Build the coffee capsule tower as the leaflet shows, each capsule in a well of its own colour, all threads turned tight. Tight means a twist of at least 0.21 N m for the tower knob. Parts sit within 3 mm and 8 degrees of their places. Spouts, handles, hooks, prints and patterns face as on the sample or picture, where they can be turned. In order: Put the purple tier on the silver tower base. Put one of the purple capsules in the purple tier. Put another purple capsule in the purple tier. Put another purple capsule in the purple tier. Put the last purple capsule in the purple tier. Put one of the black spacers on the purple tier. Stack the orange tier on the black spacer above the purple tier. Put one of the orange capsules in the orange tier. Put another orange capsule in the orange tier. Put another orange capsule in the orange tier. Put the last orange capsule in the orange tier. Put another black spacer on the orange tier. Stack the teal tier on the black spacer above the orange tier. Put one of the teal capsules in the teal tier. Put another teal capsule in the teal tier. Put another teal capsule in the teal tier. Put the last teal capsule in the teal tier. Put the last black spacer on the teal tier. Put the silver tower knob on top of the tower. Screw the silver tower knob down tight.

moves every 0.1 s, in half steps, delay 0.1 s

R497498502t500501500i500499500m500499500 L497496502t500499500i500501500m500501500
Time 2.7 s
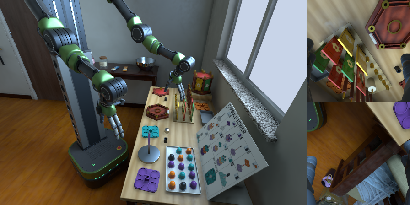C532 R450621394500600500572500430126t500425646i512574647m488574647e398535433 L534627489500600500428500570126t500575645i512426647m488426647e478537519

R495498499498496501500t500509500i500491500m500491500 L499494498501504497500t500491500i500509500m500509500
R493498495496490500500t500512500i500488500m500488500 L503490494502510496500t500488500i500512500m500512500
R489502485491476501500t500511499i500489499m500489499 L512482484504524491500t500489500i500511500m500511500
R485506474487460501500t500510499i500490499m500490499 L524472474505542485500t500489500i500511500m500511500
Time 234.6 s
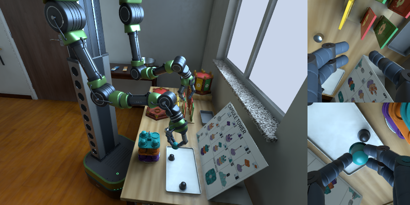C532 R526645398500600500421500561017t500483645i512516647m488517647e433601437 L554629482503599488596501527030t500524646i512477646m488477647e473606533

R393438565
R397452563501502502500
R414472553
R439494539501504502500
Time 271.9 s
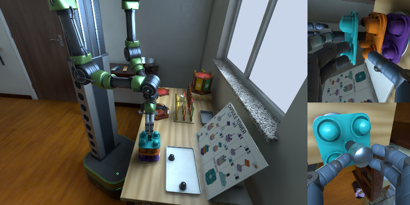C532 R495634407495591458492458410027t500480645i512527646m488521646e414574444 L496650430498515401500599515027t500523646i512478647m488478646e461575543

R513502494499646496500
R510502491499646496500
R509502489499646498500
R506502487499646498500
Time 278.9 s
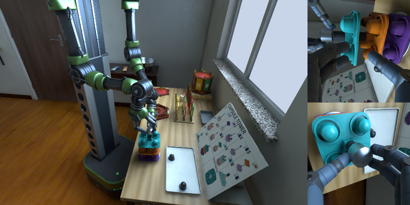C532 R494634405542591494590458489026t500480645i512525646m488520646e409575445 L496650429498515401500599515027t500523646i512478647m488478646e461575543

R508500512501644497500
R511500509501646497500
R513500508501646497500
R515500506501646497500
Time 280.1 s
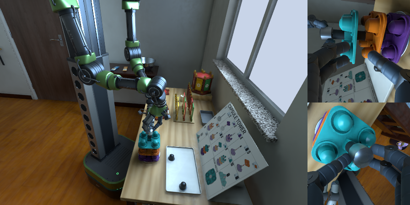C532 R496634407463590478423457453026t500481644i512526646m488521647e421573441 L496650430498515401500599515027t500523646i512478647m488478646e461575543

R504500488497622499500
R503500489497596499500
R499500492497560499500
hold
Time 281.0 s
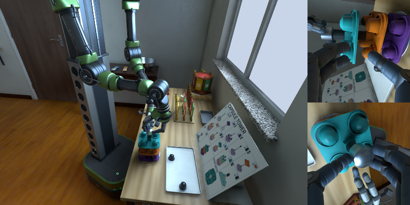C532 R497634406459591509411458519025t500482644i512527646m488522646e425572439 L496650430498515401500599515027t500523646i512478647m488478646e461575543

Rt500499500i500501500m500501500
R497498497500498500500t500498500i500502500m500502500
R497498499500474500500t500497500i500503500m500503500
R498498501500446500500t500498500
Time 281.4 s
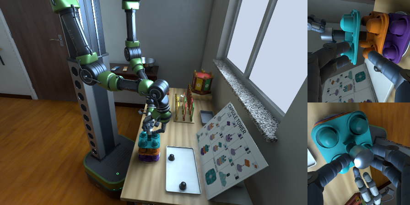C532 R497634406459591510412458520030t500479645i512528646m488525647e425572439 L496650430498515401500599515027t500523646i512478647m488478646e461575543

R497500505500410500500t500498500i500499500
R497500509500382500500t500499499i500497499m500500499
R496500512500366500500
R496498512500358500500i500498500
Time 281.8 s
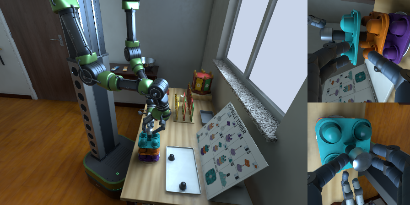C532 R496634405458590492411457483034t500477645i512528646m488526647e424573440 L496651429498515401500599515027t500523646i512478647m488478646e461575543

R492500509500356500500t500501500
R492500507500356500500
R491500505502356499500t500502500
R491500503502354499500
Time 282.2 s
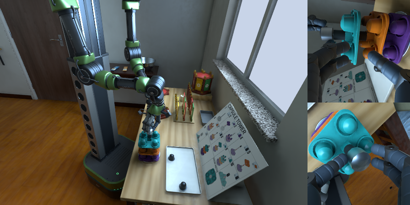C532 R496634406477590464451457424034t500475645i512527646m488526646e418574443 L496650430498515401500599515027t500523646i512478647m488478646e461575543

R488500502501354502500t500503500
R487500498500354500500
R486500496501356502500t500504499
R487500494501356502500
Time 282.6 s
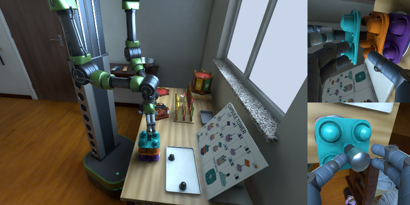C532 R495634407511590459523457413035t500475645i512526646m488526646e412575445 L496650430498515401500599515027t500523646i512478647m488478646e461575543

R491500490498356501500t500505499
R494500487498356501500
R496500487498356501500
R498498486498354501500t500505499
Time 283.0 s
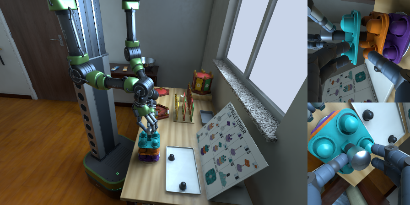C532 R494634406538590480579457457034t500476645i512526646m488526646e409575446 L496650430498515401500599515027t500523646i512478647m488478646e461575543

R499498485498354501500
R501498485498354501500
R506498485496354499500
R508498487496354499500
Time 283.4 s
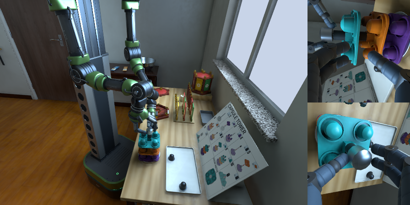C532 R494634406540590515586457529032t500477645i512526646m488526646e411575444 L496650429498515401500599515027t500523646i512478647m488478646e461575543

R510498491497354499500
R510498492497358499500
R510498492497378499500
R509498495497404499500
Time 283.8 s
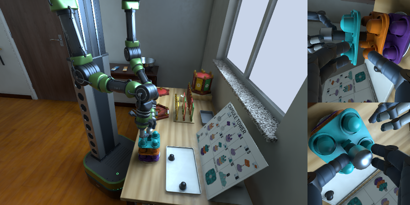C532 R495634405517590540537457582032t500478644i512526646m488526646e417574440 L496650429498515401500599515027t500523646i512478647m488478646e461575543

R508498498497440499500t500502499
R502498499
Rt500500499
Rt500499500
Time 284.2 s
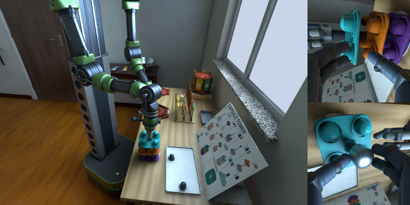C532 R495634404499591542499458591030t500480644i512527647m488526646e420573439 L496651429498515401500599515027t500523646i512478647m488478646e461575543

Ri500498499
R500498500499500498500t500498501
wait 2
Rt500502501i500501500m500496500
hold
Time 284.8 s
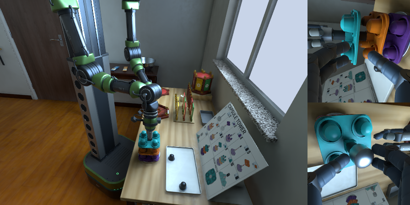C532 R495634404499591542498458591032t500478644i512527646m488526646e420573439 L496650430498515401500599515027t500523646i512478647m488478646e461575543

Rt500503501
Rt500504500m500501500
Rt500499500m500501500
Rt500502499i500497500m500497500
Rt500505498i500495499m500493499
Rt500504498i500496499m500496499
R496500501500512500500t500504499m500496499
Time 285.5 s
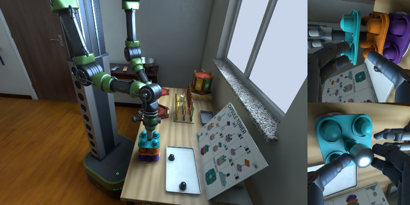C532 R496634404499591542498458591028t500481645i512528646m488525647e420573439 L496650429498515401500599515027t500523646i512478647m488478646e461575543

R494500502500534500500i500496499
R492500502500566500500t500504499m500496499
R491500503500600500500
R489500506500624500500
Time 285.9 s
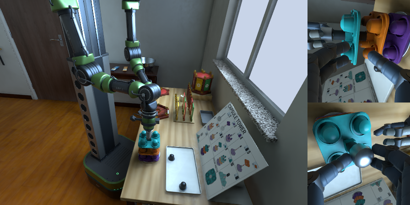C532 R495634404506591541512458590028t500481645i512527646m488524646e419574439 L496651429498515401500599515027t500523646i512478647m488478646e461575543

R490500508500638500500t500505499m500496499
R490500509502644499500t500506498i500496499m500496499
R493500511502646499500t500507498i500495499m500496499
R496500514502646499500t500508498
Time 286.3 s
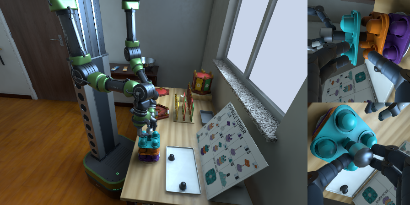C532 R494634404533591526569458558027t500481645i512527646m488522646e413575443 L496650429498515401500599515027t500523646i512478647m488478646e461575543

R500500513502644499500
R504500513502644499500
R506500513502644499500
R508500512502646499500
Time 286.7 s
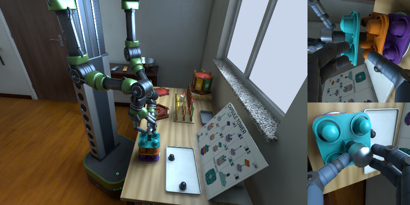C532 R494634405542590494590457489026t500481645i512526646m488522646e409575445 L496650429498515401500599515027t500523646i512478647m488478646e461575543

R509502510502646499500
R513502506501646497500
R515502506501646497500
R514502504501646497500
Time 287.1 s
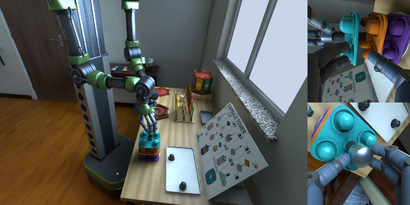C532 R494634406524591465553457427026t500481645i512526646m488522646e410575445 L496650430498515401500599515027t500523646i512478647m488478646e461575543

R515502499501646497500
R514502498499646498500
R515502495499646496500
R513502494499646496500
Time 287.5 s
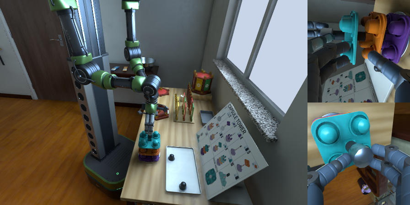C532 R495634407491591459482457411026t500481645i512527646m488522646e416574443 L496650430498515401500599515027t500523646i512478647m488478646e461575543

R510502491499646496500
R508502487499646498500
R506502485499646498500
R504502486497632499500
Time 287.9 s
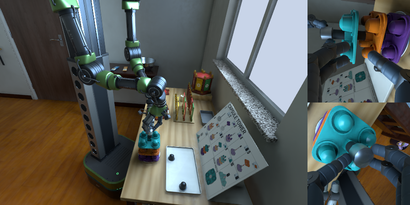C532 R496634407463591479423458453026t500481645i512527646m488522646e422573441 L496650430498515401500599515027t500523646i512478647m488478646e461575543

R502502487497610499500
R499502490497578499500
R498500492497546499500
hold
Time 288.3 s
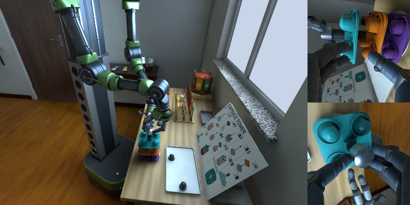C532 R497634406458591506410458510026t500482645i512527646m488523646e425572439 L496650430498515401500599515027t500523646i512478647m488478646e461575543

hold
hold
hold
R496500495500500500500t500505498i500495499
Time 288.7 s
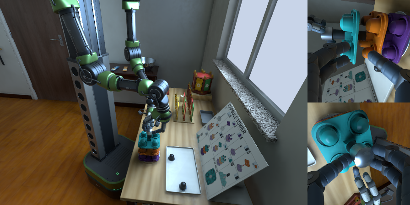C532 R497634406459591509411458519026t500482645i512527646m488523646e425572439 L496650430498515401500599515027t500523646i512478647m488478646e461575543

R496500495500502500500t500502500i500498500m500499500
Rt500499500i500501500m500501500
R496500495498498501500t500498500i500502500m500502500
R497500497498474501500t500497500i500503500m500503500
R496500501498446501500t500498500i500502500m500502500
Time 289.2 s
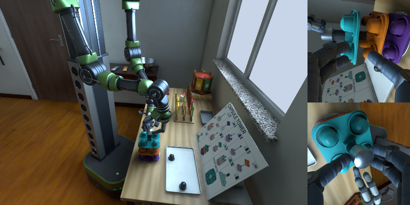C532 R497634406459591510411458520031t500479645i512528646m488526647e424572439 L496650430498515401500599515027t500523646i512478647m488478646e461575543

R497500505500408500500i500499500
R497500509500382500500i500496500
R496498512500364500500m500499500
R496498512500356500500
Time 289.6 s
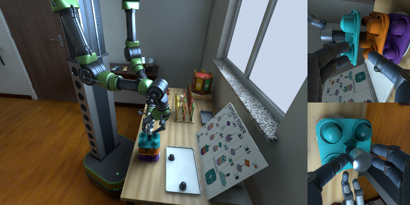C532 R496634405459591491411458482034t500477645i512529646m488527647e423573440 L496651429498515401500599515027t500523646i512478647m488478646e461575543

R493500511500352500500t500501499
R490500508500352500500
R487500506501352502500t500502499
R486500502501352502500t500503499
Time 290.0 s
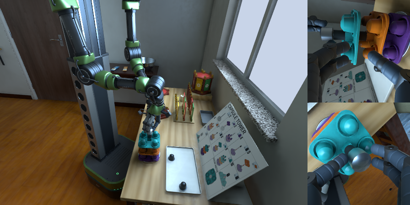C532 R496634406478590463452457423034t500475645i512526646m488527647e418574443 L496650430498515401500599515027t500523646i512478647m488478646e461575543

R487500500501352502500
R487500498501354502500t500504499
R487500494500354500500t500505499
R489500491498354501500
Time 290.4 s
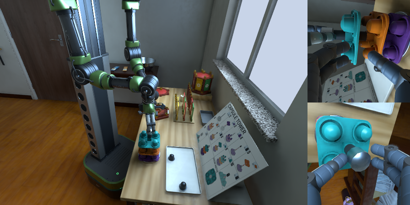C532 R495634407513590459526457413034t500475645i512526646m488526647e412575445 L496650430498515401500599515027t500523646i512478647m488478646e461575543

R490500489498352501500t500506499
R494500487498352501500
R496500487499352503500
R498500486498354501500t500506499
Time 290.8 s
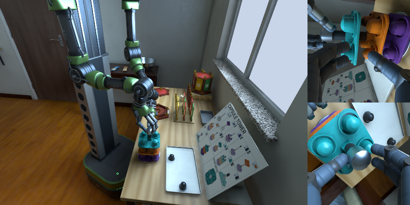C532 R494634406539590482581457461033t500476645i512526646m488526647e409575446 L496650430498515401500599515027t500523646i512478647m488478646e461575543

R501498485496352501500
R504498486496352499500
R506498487496352499500
R507498489497352499500
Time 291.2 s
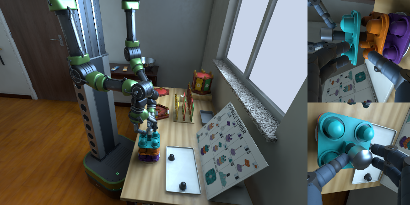C532 R494634405539590517584457534032t500478645i512526646m488526647e411575444 L496650429498515401500599515027t500523646i512478647m488478646e461575543

R510498491498352501500
R510498492497356499500
R511498494497376499500
R509498497497402499500t500503500
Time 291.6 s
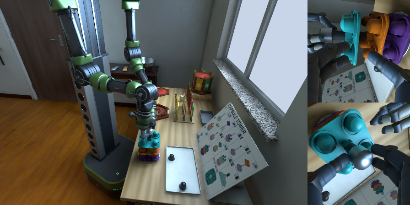C532 R495635405514590541531457585031t500479644i512526646m488526647e417574440 L496651429498515401500599515027t500523646i512478647m488478646e461575543

R508498498497438499500
Rt500502500
R502498499t500501500
hold
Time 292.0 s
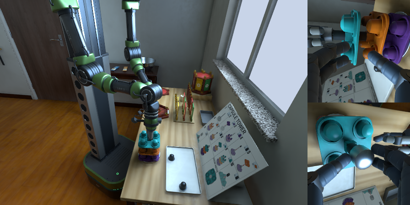C532 R495634404496591542492457590030t500480645i512527647m488527647e421573438 L496651429498515401500599515027t500523646i512478647m488478646e461575543

Rt500500499
hold
Ri500498499
Rt500498501i500499500m500496500
Rt500497501m500495500
Rm500498500
Rt500502500i500497499m500498499
Rt500506499i500495499m500496499
Rt500508498i500493498m500493498
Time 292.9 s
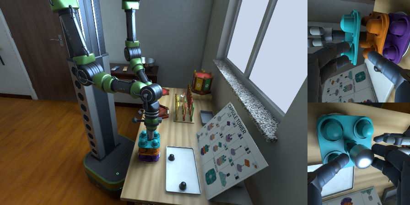C532 R495634404496591542491458590032t500477645i512527647m488525647e421573438 L496650430498515401500599515027t500523646i512478647m488478646e461575543

hold
Rt500507498i500492498m500492498
R498498501500504500500
R496498501500522500500t500506498
R494498502500548500500
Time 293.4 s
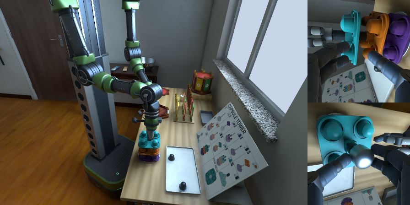C532 R495635404496591542492458590028t500480645i512526646m488524647e420573439 L496650430498515401500599515027t500523646i512478647m488478646e461575543

R492498502500586500500
R491498503499616498500
R491500505500636500500
R491500505500644500500
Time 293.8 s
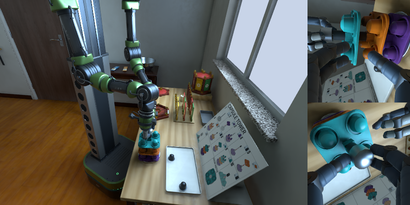C532 R495634405517591539535458584028t500479645i512525646m488523646e417574440 L496650429498515401500599515027t500523646i512478647m488478646e461575543

R492500507500648500500
R495500510500648500500
R497500511502648499500i500495499m500496499
R501500510502648499500
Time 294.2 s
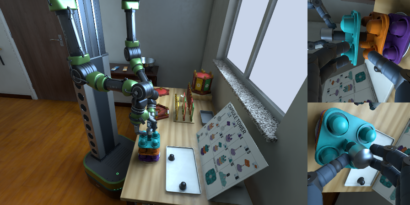C532 R494635405540591513585458531027t500479645i512524646m488522646e411575444 L496650430498515401500599515027t500523646i512478647m488478646e461575543

R503500509502648499500
R506500511502648499500
R506500513502648499500
R510500511501648497500
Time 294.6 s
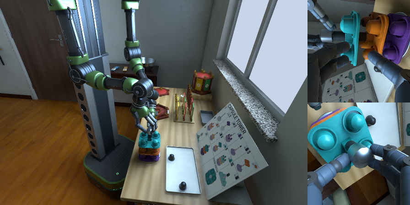C532 R494634406537591479580458457027t500479645i512524646m488520646e409575445 L496650429498515401500599515027t500523646i512478647m488478646e461575543

R511500509501648497500
R515500506501648497500t500508498m500499500
R516500503501648497500
R515500499501648497500
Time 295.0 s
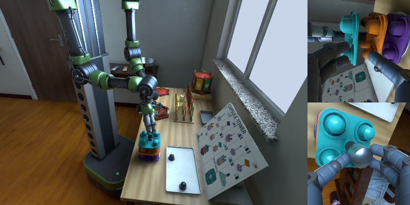C532 R495634407509590458522457412027t500479644i512525646m488521646e412575445 L496650430498515401500599515027t500523646i512478647m488478646e461575543

R514500498499648496500
R511502496499648496500
R513502494499648496500
R510500491499648496500
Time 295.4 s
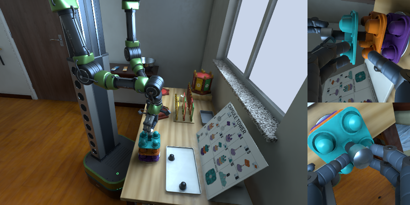C532 R495634407475590465450457425027t500479644i512525646m488521646e418574443 L496650430498515401500599515027t500523646i512478647m488478646e461575543

R509500489499648498500
R506500487499644498500
R503500489499624498500
R501500489497598497500m500496498
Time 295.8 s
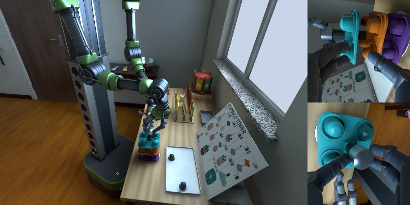C532 R496635406457590494411457486027t500480644i512525646m488523647e424573440 L496650430498515401500599515027t500523646i512478647m488478646e461575543

R499500492497562499500
R498500494497532499500
hold
R499498496
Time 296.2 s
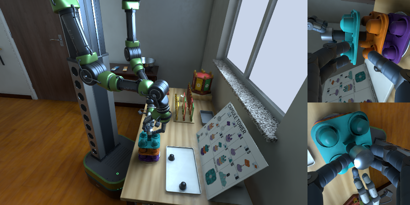C532 R497635406459591509411458518027t500480644i512525646m488523646e425572439 L496650430498515401500599515027t500523646i512478647m488478646e461575543

hold
hold
R499498496500502500500t500503499i500497499m500497499 L499500492
Rt500499500i500499500m500499500 L498500482500502500500
R496498495500502500500t500498500i500501500m500501500 L497500472
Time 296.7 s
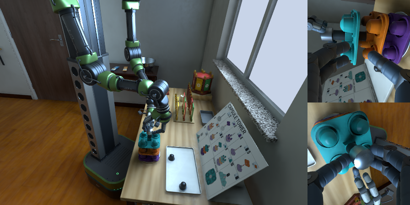C532 R497635406459591509411458520027t500480644i512525646m488524646e425572439 L496651429498515401500599515027t500523646i512478647m488478646e461575543

R497498497498498501500t500497500i500503500m500503500 L499500465500504500500
R497498499498476501500i500504500 L499500465
R499498503500448500500i500501500 L498498469
R498498507500412500500t500499500i500499500 L498498473
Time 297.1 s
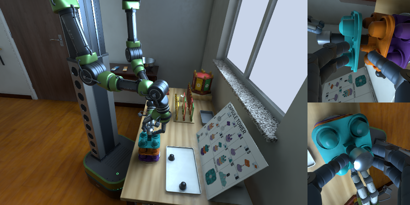C532 R496635405458591506411458515033t500477644i512528646m488527647e425572439 L496651423496514401500599514027t500523646i512478647m488478646e464575538

R497498511500386500500 L498498480
R496500512500368500500t500497500 L498498486
R496500512500362500500
R493500511500358500500
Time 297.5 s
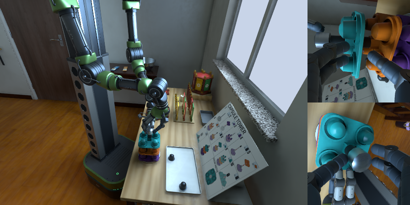C532 R496634406462591480419457459035t500474645i512526646m488527647e423573440 L496651420496515401501599515027t500523646i512478647m488478646e465575535

R492500507500358500500
R491498505500358500500
R491500503501358502500
R491500503501358502500t500502500
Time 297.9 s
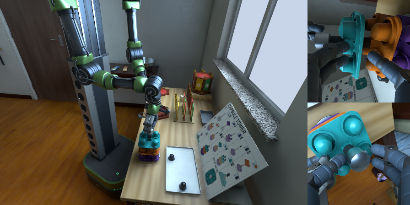C532 R495634406488590459474457414037t500472645i512526646m488527647e417574443 L496651420496515401500599515027t500523646i512478647m488478646e465575535

R492500501501358502500
R491500499501358502500t500503500
R491500497501358502500
R490500495501358502500
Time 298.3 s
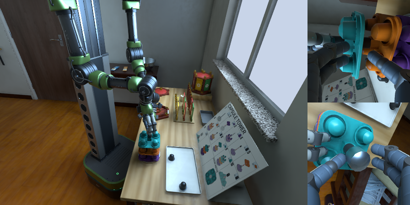C532 R495635406521590463545457421037t500473645i512526646m488527647e411575445 L496651420496515401500599515027t500523646i512478647m488478646e465575535

R491498492500358500500
R494498489500358500500t500503500
R497498491500358500500t500503499
R499500492499358503500
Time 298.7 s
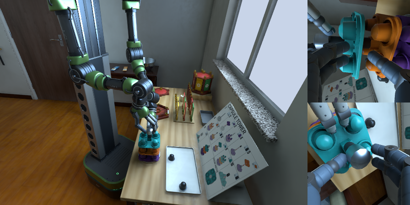C532 R494635405542590489587457477036t500474645i512526646m488527647e409575445 L496651420496515401500599515027t500523646i512478647m488478646e465575535

R500500494498358501500
R502498493498358501500
R502498493498358501500
R503498495498358501500
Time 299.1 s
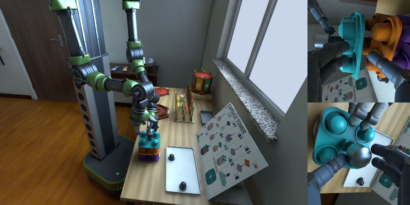C532 R495635405537590522577457547034t500476644i512526646m488527647e412575443 L496651420496515401500599515027t500523646i512478647m488478646e465575535

R505498496498358501500t500499500
R506498498498358501500
R506498498498362501500
R506498498498380501500
